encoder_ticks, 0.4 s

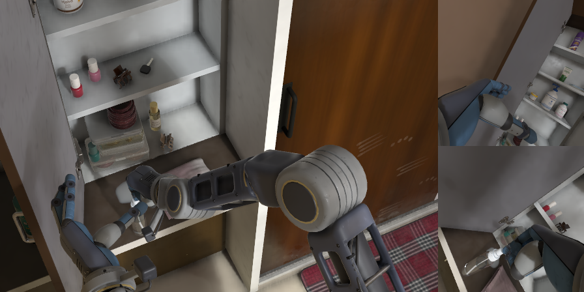R joints -12 46 21 100 26 -17 -37, 767 170 145, 21 12 -97, 85 47 24, 0, tips 17 37 68, 14 41 105, 5 36 63, -8 34 55. L joints 16 -38 -17 139 105 25 -39, 511 232 583, 84 -52 -13, -54 -83 -14, 81, tips 13 10 103, 18 -89 104, 3 -89 105, -11 -90 102. Torso joints 329. Camera -8 227 1404, 55 -16 -82, -27 -96 1
1912,2573,2283,3185,2339,1849,1624,0,17,37,68,14,41,105,5,36,63,-8,34,55,2226,1619,1855,3631,3240,2329,1606,81,13,10,103,18,-89,104,3,-89,105,-11,-90,102,329

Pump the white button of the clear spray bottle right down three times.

1907,2566,2277,3184,2345,1857,1622,0,18,37,68,14,40,105,5,36,62,-8,34,55,2226,1619,1855,3631,3241,2329,1605,81,13,10,103,18,-89,104,3,-89,105,-11,-90,102,329
